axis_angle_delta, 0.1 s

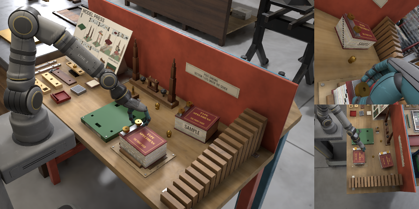R 375 -238 979, -1 -1 -100, 61 -79 0, 31, tips 13 18 104, 18 61 105, 3 61 105. Base. Camera -235 -948 1765, 56 57 -60, 72 -69 3

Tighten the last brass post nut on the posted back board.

position: 0.0 0.0 0.0; rotation: 0.37 -0.25 -0.90 0.3; gripper: 2.9; thumb: 0.0 0.2 0.0; index: 0.0 -0.2 0.0; middle: 0.0 -0.3 0.0
base: 0.0 0.0 0.0
